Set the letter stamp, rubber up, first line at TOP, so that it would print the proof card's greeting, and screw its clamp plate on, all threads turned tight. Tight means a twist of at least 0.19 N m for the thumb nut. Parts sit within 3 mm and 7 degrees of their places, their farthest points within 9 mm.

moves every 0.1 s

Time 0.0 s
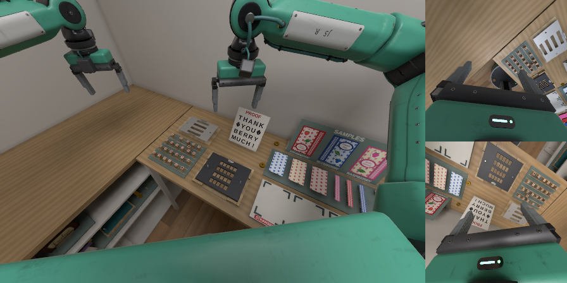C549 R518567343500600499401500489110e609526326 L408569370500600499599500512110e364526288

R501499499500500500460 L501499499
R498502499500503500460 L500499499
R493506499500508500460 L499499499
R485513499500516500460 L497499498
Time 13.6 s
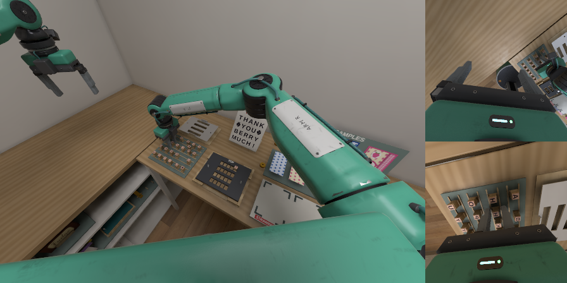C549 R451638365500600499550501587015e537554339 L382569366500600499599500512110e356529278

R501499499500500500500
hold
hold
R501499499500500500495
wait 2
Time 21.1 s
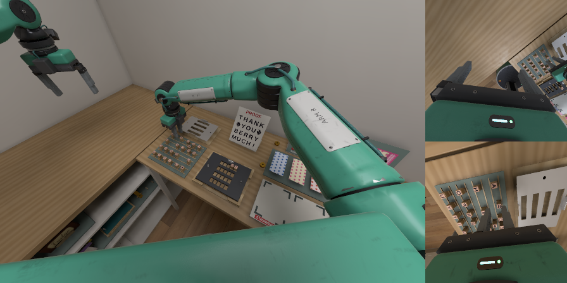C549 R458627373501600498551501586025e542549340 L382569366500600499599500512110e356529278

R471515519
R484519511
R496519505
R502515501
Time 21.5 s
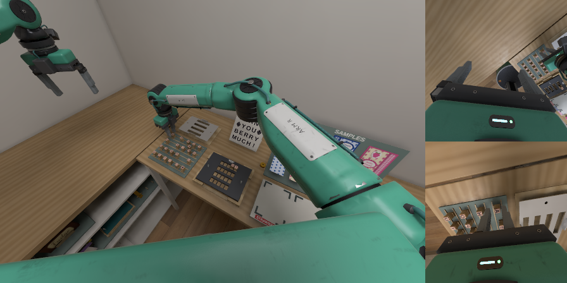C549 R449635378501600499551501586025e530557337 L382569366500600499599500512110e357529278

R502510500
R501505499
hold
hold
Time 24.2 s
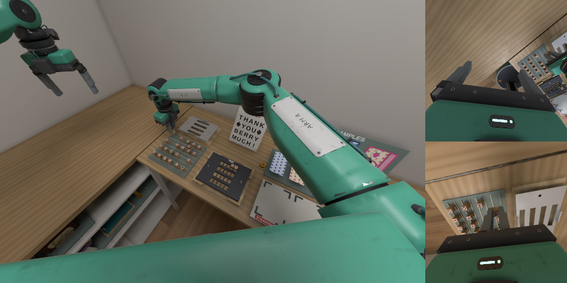C549 R452626377500600500551500586013e534551338 L382569366500600499599500512110e356529278

R539482474
R547492470
R548497468e549486505
R547500468e546488502
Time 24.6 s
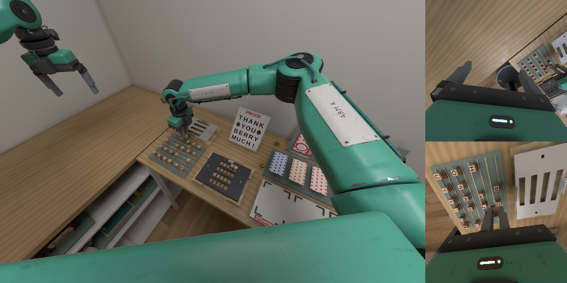C549 R469623365500600500551500586013e556543342 L382569366500600499599500512110e356529278

R547500468e546489499
R547501467e545492497
R547500468e544493495
R548500468e543495493
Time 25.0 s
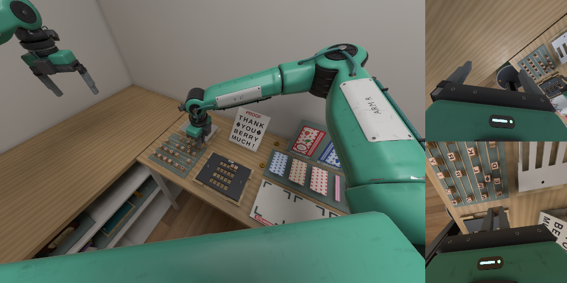C549 R491623350500600499551500586013e577538340 L381569366500600499599500512110e356529278

R548501468e545494490
R548501469
R546501469
R542503472
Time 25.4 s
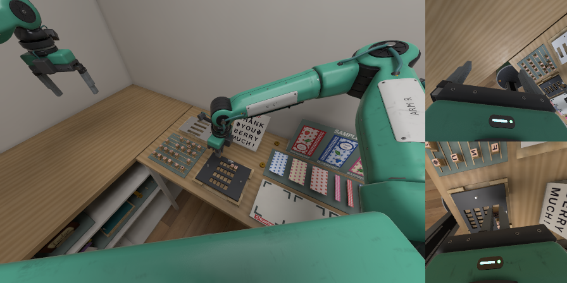C549 R510623337500600499551501586013e596535335 L381569366500600499599500512110e356529278

R535508477
R522514486
R509517494
R502515498
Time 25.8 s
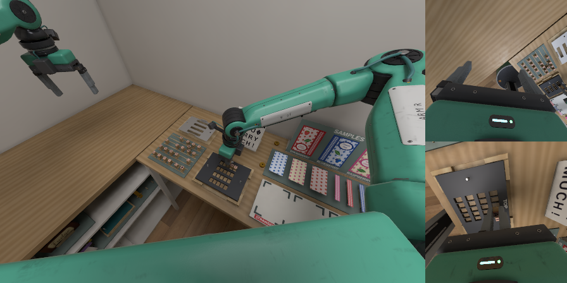C549 R518629332500600499551501586013e604538332 L381569366500600499599500512110e356529278

R500510499
R501505499
Re497499501
hold
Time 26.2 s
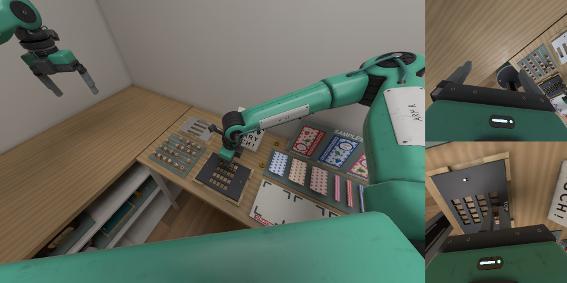C549 R518632332501600499551501586013e604540333 L381569366500600499599500512110e356530278

hold
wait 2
R500499499
hold
hold
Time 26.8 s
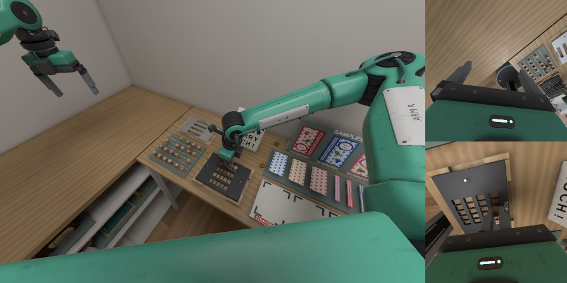C549 R518632332500600499551501586013e603539333 L381569366500600499599500512110e356529278

R501500499
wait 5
R501501499
R500503499
R500504499
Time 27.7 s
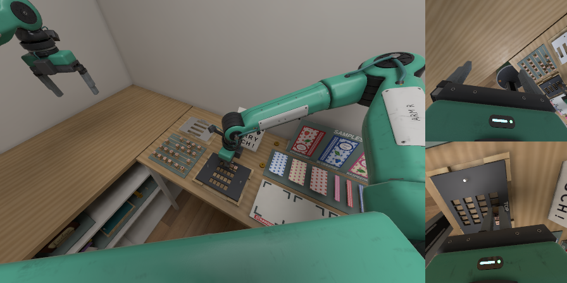C549 R518633332501600499551501586013e603540333 L381569366500600499599500512110e356529278

R501504499
R501504500
R501504500
hold
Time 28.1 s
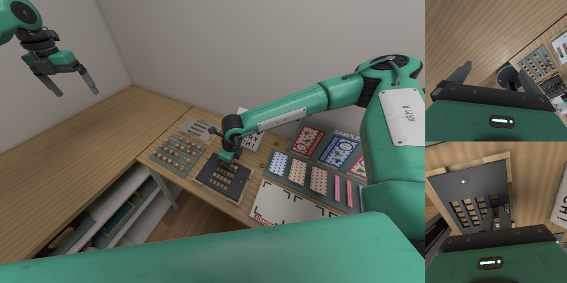C549 R518635332500600499551501586013e603541333 L381569366500600499599500512110e356529278

R501501499
hold
hold
R501500499500500500510
R501500499500500500508
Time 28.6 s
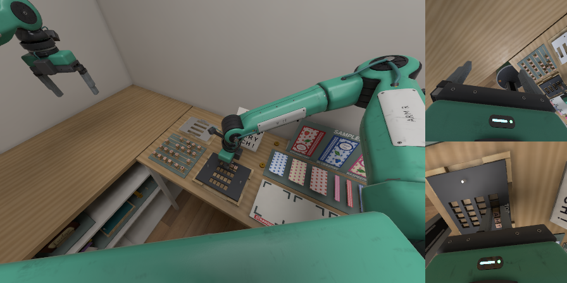C549 R518635332500600499551501586019e603542333 L381569366500600499599500512110e356529278

hold
hold
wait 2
R501493499500499500504
R499487499
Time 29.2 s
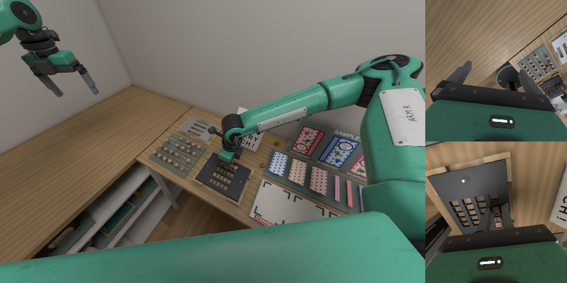C549 R518633332501600499550501587025e603541333 L381569366500600499599500512110e356529278

R491483503
R482483507
R469487512
R459494516e461498513
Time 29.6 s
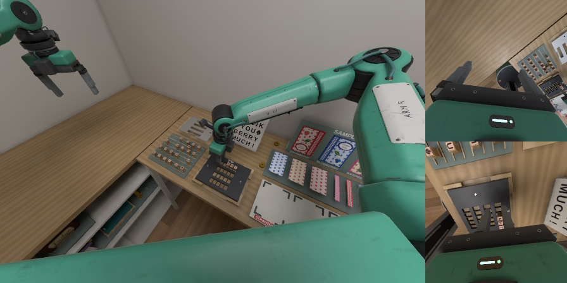C549 R507628337501600499550501587025e596538336 L381569366500600499599500512110e356529278

R454498518
R454499518
R455501517
R459504516
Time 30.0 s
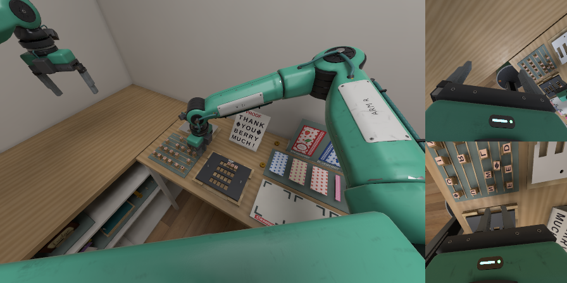C549 R487628345501600498550501587025e577539341 L381569366500600499599500512110e356529278

R468511513
R479517508
R491518504
R498515501
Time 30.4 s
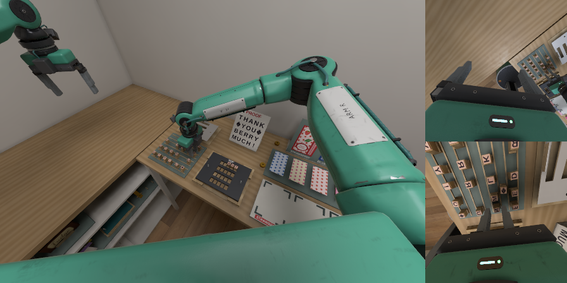C549 R479635348501600499550501587025e566545342 L382569366500600499599500512110e356529278

R501511499
R502508499
hold
hold
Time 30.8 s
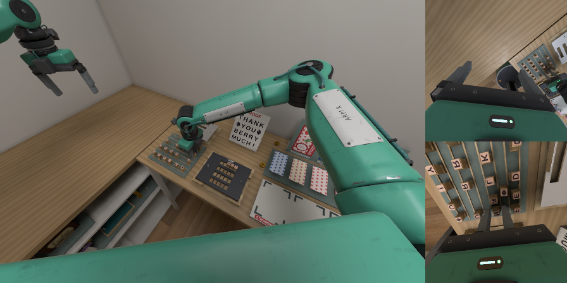C549 R479638348501600499550501587025e566547343 L381569366500600499599500512110e356529278

R501499499
hold
R501499499500500500484
hold
hold
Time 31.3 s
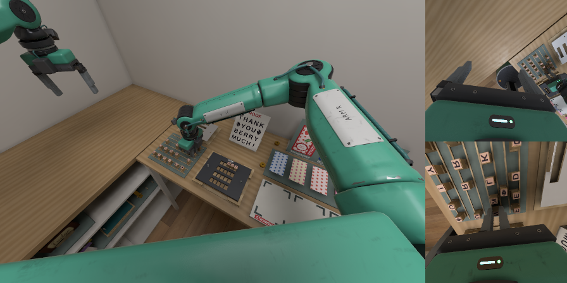C549 R479638348501600499550501587013e566547343 L381569366500600499599500512110e356529278

hold
hold
R501499499500500501495
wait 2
R501494499
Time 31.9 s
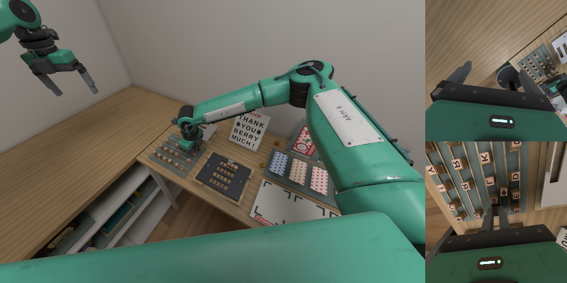C549 R479638348500600499550501587013e566547343 L381569366500600499599500512110e356529278

R501487499e499490499
R502476498e502483498
R507469496e508484498
R521472491
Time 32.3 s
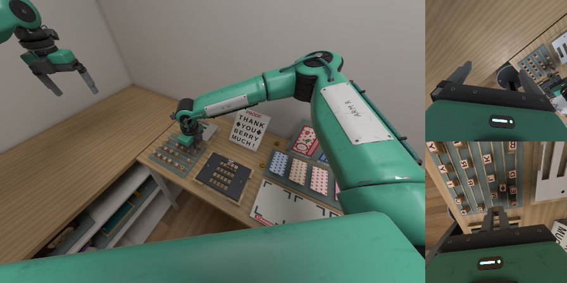C549 R481629348500600499550501587013e568541342 L381569366500600499599500512110e356529278

R536480486
R546489482
R548496481
R547500481500500499500
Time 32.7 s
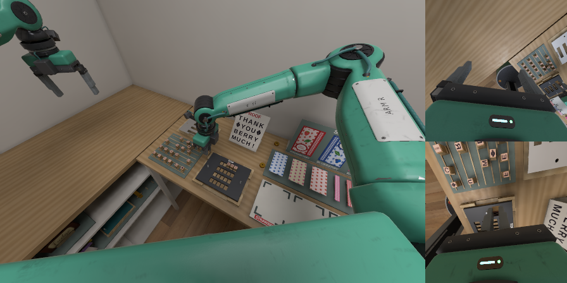C549 R495624342500600499550501587013e586537338 L382569366500600499599500512110e356529278

R545502482e538497488
R537506485e532499489
R528510489500500500500
R516514493
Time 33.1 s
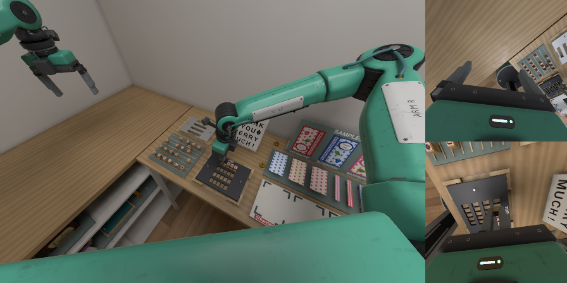C549 R514626335500600499550501587013e600537334 L381569366500600499599500512110e356529278

R505515497
R501512500
R500508500
hold
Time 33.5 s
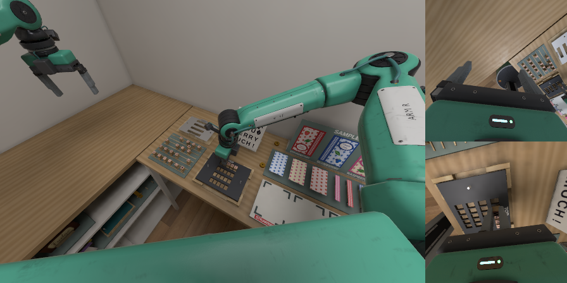C549 R515632334500600499550501587013e601540334 L381569366500600499599500512110e356529278

R501500499
hold
hold
hold
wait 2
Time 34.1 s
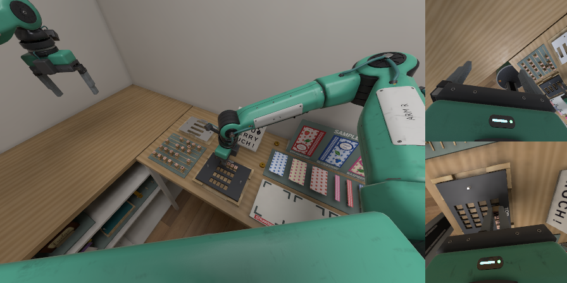C549 R515632334500600499550501587013e601540334 L381569366500600499599500512110e356529278

R501501499
R501503499
R501504499
R501503499
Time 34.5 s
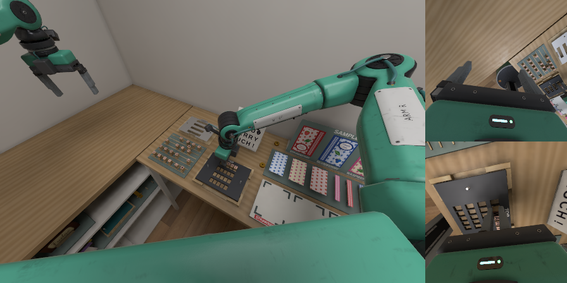C549 R515633334500600499550501587013e600541334 L381569366500600499599500512110e356529278

R501504499
R501505499
R500503499
hold
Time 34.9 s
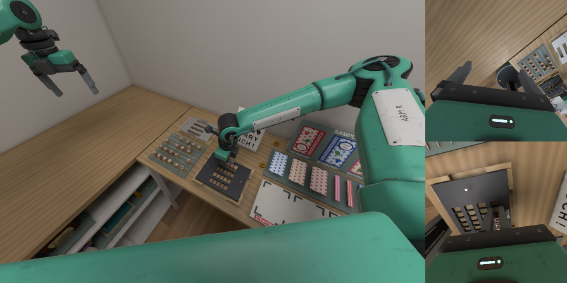C549 R515635334500600499550501587013e600542335 L381569366500600499599500512110e356529278

R501500499
hold
R501500499500501500510
R501500499500501500508
hold
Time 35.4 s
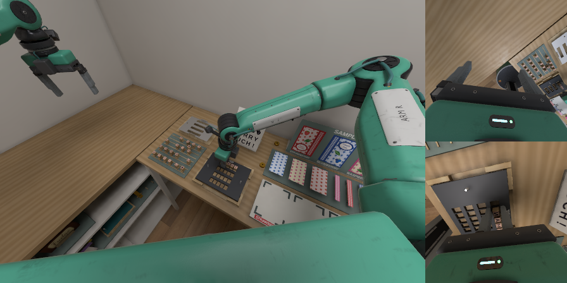C549 R515635334500600499551501586021e600542335 L381569366500600499599500512110e356529278

hold
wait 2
R501492499500500500504
R499486500
R488482505
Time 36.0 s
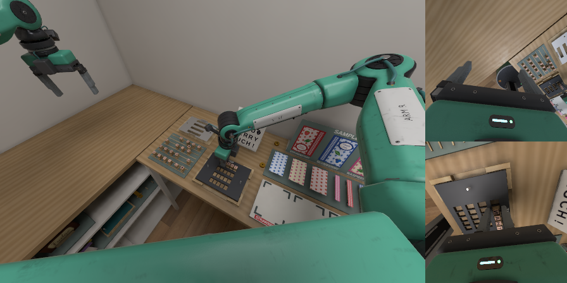C549 R514632334500600499551501586025e600541334 L381569366500600499599500512110e356529278

R476482510e477490507
R463488517e464494511
R454495521e455502513
R451499522e453506512
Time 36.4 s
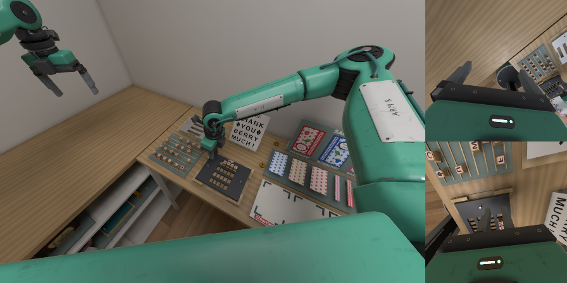C549 R499627341501600499551501586025e586538339 L381569366500600499599500512110e356529278

R451499522
R451499522
R451499522
R451499522
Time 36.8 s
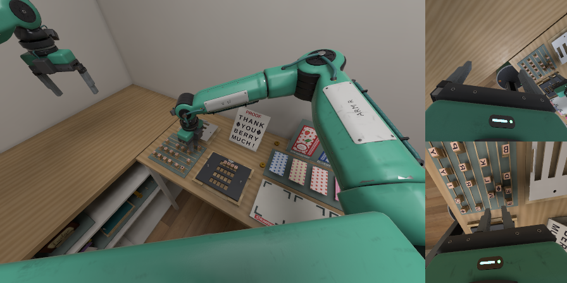C549 R477627351501600498551501586025e565542342 L381569366500600499599500512110e356529278

R453501522
R459508519
R469515515
R484519508
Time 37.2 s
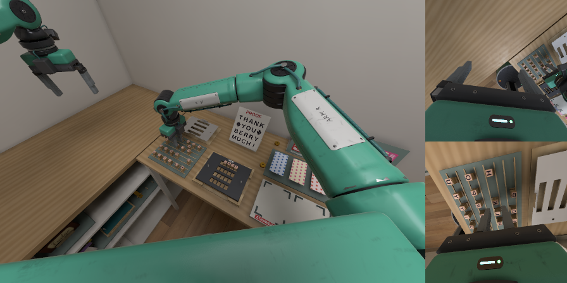C549 R460631360501600498551501586025e547548341 L382569366500600499599500512110e356529278

R496519503
R501515501
R501510500
R501504499
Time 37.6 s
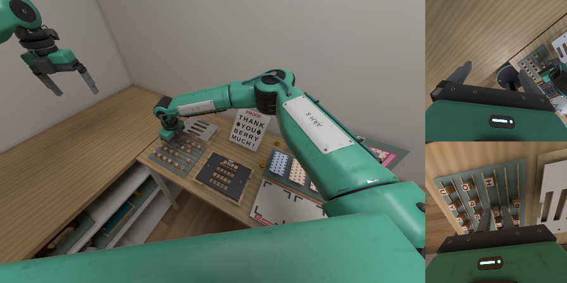C549 R458638361501600499551501586025e544553341 L382569366500600499599500512110e356529278

hold
hold
hold
hold
R501499499500499500484
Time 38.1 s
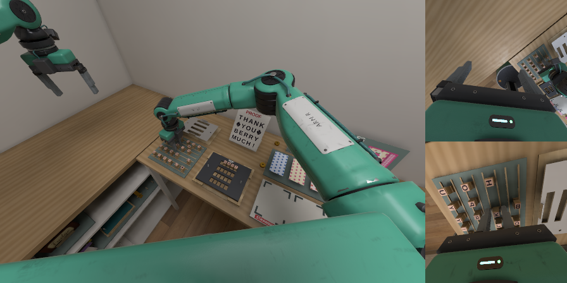C549 R458638361500600499551501586025e545553341 L382569366500600499599500512110e356529278

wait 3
R501499499500500500495
hold
hold
R501493499
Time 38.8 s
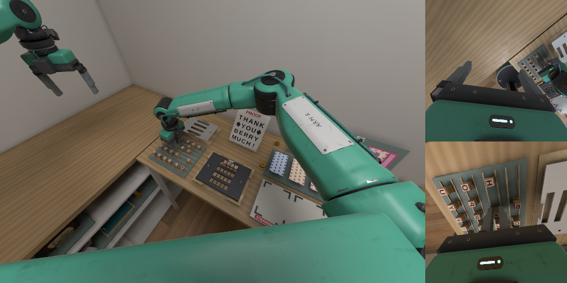C549 R458638361501600499550501587013e544553341 L382569366500600499599500512110e356529278

R502484499
R505473497
R511467494
R527472487e526478502
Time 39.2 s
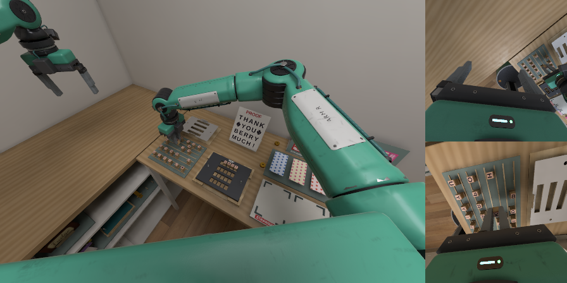C549 R461626359500600499550500587013e548547341 L382569366500600499599500512110e356529278

R542482481e540480502
R550492477
R552498476
R551500476
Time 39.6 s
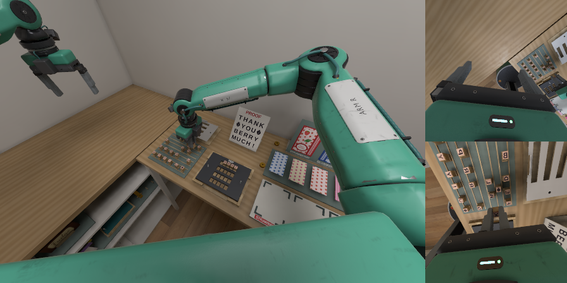C549 R482623350500600499550500587013e568539341 L382569366500600499599500512110e356529278

R551500476
R551500476
R551501477e547494489
R546505479500500500500
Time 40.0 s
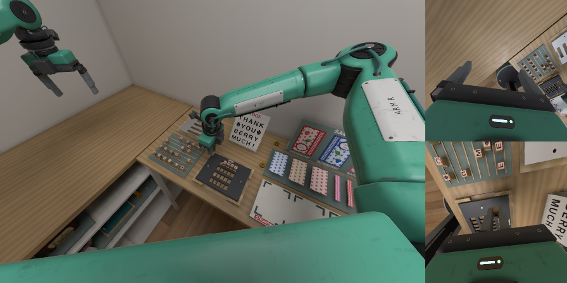C549 R503624340500600499550501587013e588537338 L381569366500600499599500512110e356529278

R537508482
R522513489
R509517496
R503515499
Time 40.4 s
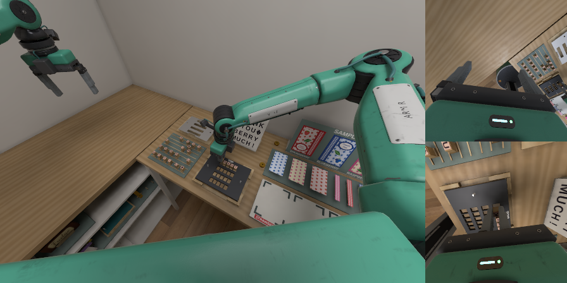C549 R511630336500600499550501586013e597539335 L381569366500600499599500512110e356529278

R501510499
R501504499
hold
hold
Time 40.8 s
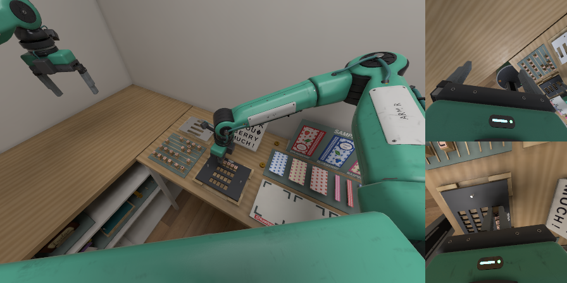C549 R511632336500600499550501586013e597541336 L381569366500600499599500512110e356529278

hold
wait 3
R501501499
R501503499500501500500
R501504499
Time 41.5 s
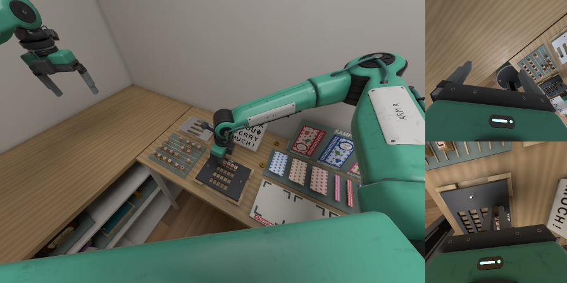C549 R511633336500600499551501586013e597541336 L381569366500600499599500512110e356529278

R501504499
R501504499
R501504499
R501503499
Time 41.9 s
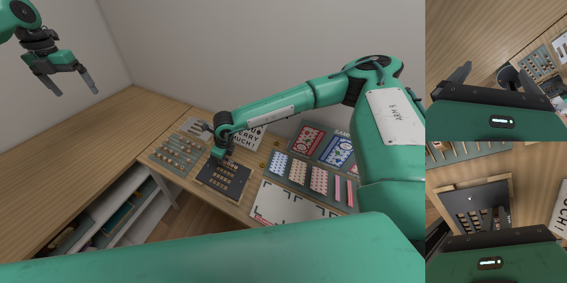C549 R511635336500600499551501586013e597542336 L381569366500600499599500512110e356529278

hold
hold
R501500499500500500510
R501500499500500500508
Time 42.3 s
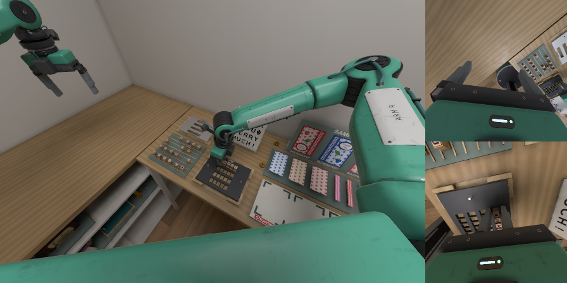C549 R511635336500600499551501586022e597543336 L381569366500600499599500512110e356529278

hold
hold
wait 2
R501493499500500500504
R499487499
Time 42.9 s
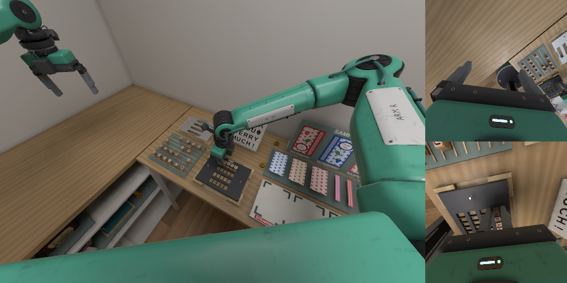C549 R511633336500600499551501586021e597542336 L381569366500600499599500512110e356529278

R491483498
R480482495e481490505
R465487493e466492509
R455494492500499500500e455497511
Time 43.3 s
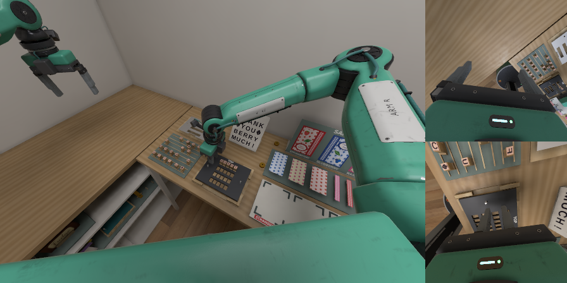C549 R499627334501600499551501586025e588538338 L381569366500600499599500512110e356529278

R451498491
R450499490
R452501490
R454503491
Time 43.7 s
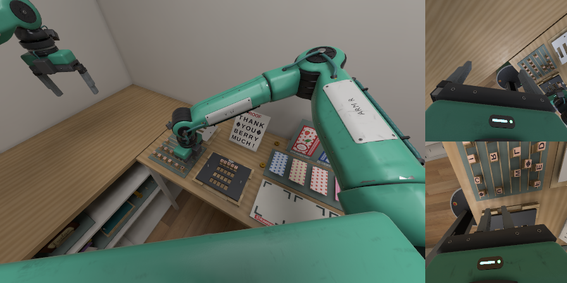C549 R478628331501600499550501586025e567540342 L381569366500600499599500512110e356529278

R464510493
R475516495
R488519497
R498517499
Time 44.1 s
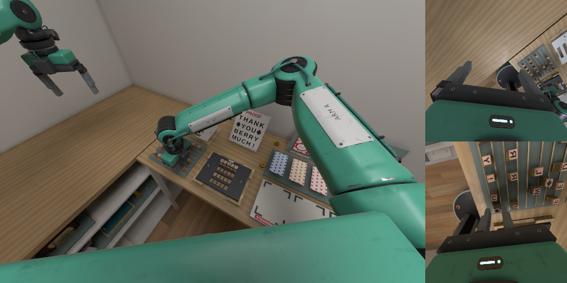C549 R468634329501600499550501586025e554545342 L382569366500600499599500512110e356529278

R502512500
R502507499
R501503499
hold
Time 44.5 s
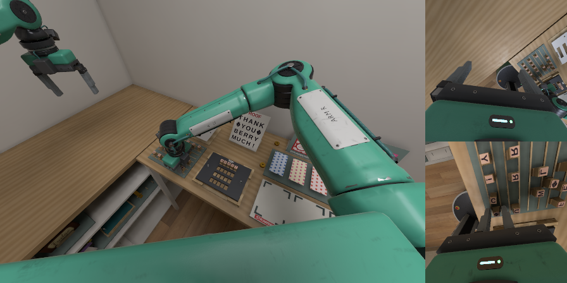C549 R468638329501600499550501586025e554548342 L382569366500600499599500512110e356529278

hold
hold
R501499499500500500484
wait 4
R501499499500500500495
hold
hold
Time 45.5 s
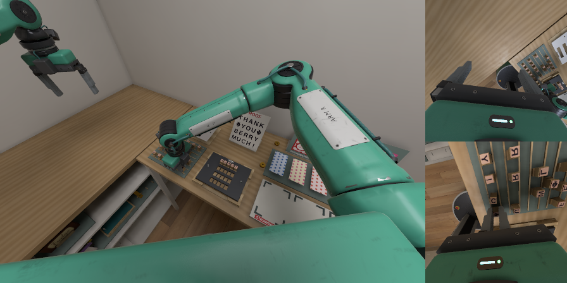C549 R468638329501600499550501586013e554548342 L382569366500600499599500512110e356529278

R501493499
R502485499
R504475499e507483499
R509468498
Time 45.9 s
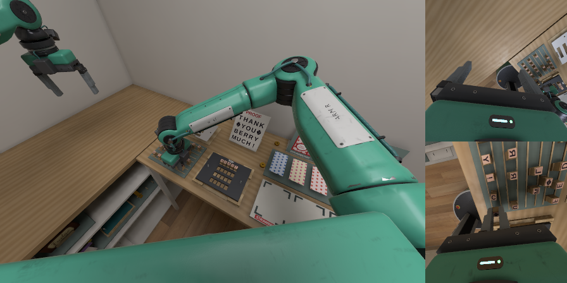C549 R469632329501600499550501586013e555544342 L382569366500600499599500512110e356529278

R525472496
R542482493
R552491492
R554497491500500500500
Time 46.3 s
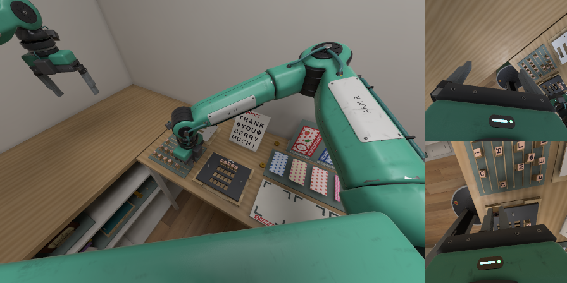C549 R484624327500600499550501586013e571537341 L382569366500600499599500512110e356529278

R553499491e549495492
R552500492e548494489
R552500492
R551501492
